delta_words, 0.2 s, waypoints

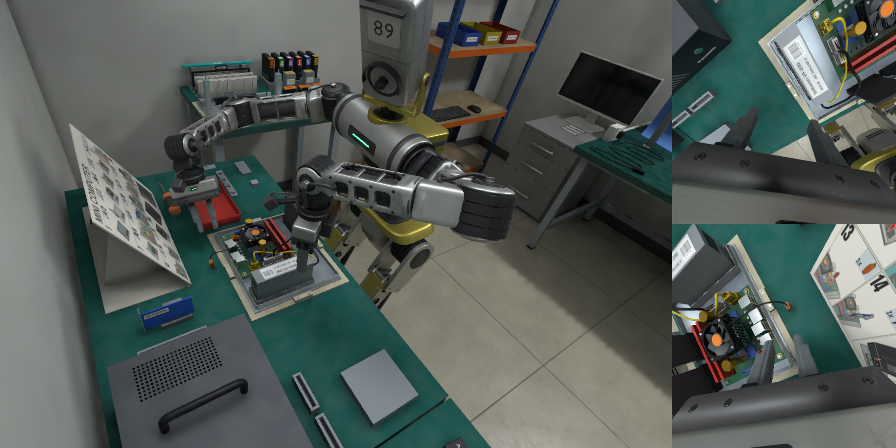R -252 683 748, 30 90 -33, -94 22 -27, 27. L 13 589 583, -1 100 1, 26 -1 97, 69. Base. Camera 777, 8 64 76, 99 -13 0

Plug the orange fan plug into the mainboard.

R down 15 near 34 tipnear 4 ccw 13 tipleft 1 L right 32 up 10 near 40 ccw 10 B500500500
